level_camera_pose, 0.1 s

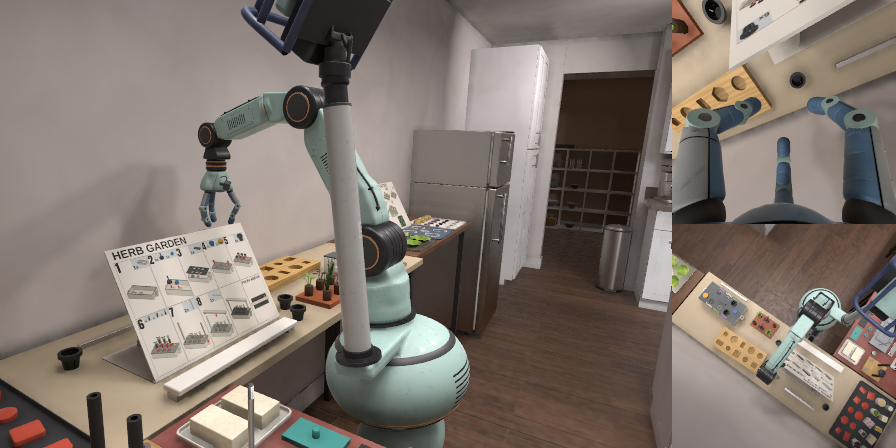R -351 251 1280, 0 100 1, -100 0 -6, 60, tips 0 -38 146, 33 19 147, -33 19 146. Base. Camera 517, 1 19 98, 100 -3 0
R412563570500600501400500494060t500500500i500500500m500500500 B500500500

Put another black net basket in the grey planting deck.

R406562564500600500400500494061t500501500
